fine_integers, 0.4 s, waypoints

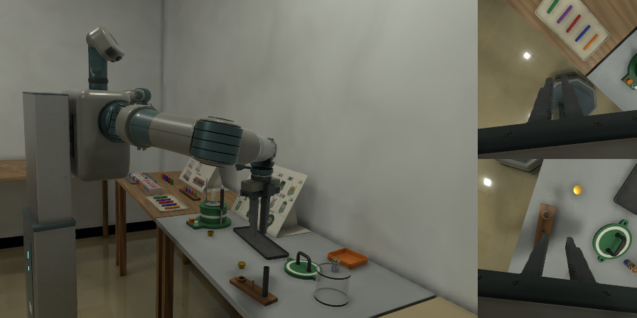R 386 -492 938, 0 1 -100, 99 10 0, 33. L 392 435 1077, 0 0 -100, 67 -74 0, 16. Base. Camera -354 -1345 1348, 60 78 -16, 80 -60 4
38574,-49164,93765,-21000,-23294,-98,3285,39222,43498,107710,-29311,-11260,50,1630,0,0,0

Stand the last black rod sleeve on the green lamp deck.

35036,-57843,92140,-21042,-23307,-19,3285,39223,43493,107711,-29306,-11257,57,1630,-2,6,2
